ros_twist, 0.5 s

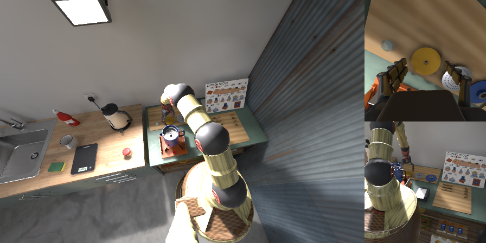R 659 247 900, 0 -1 -100, 65 -76 0, 106. Base. Camera 49 189 1898, 49 -6 -87, -11 -99 0

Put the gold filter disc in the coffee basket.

twist: {linear: {x: 0.002, y: -0.006, z: -0.021}, angular: {x: 0.00, y: 0.00, z: 0.00}}
gripper: {position: 0.106}
cmd_vel: {linear: {x: 0.000, y: 0.000}, angular: {z: 0.000}}
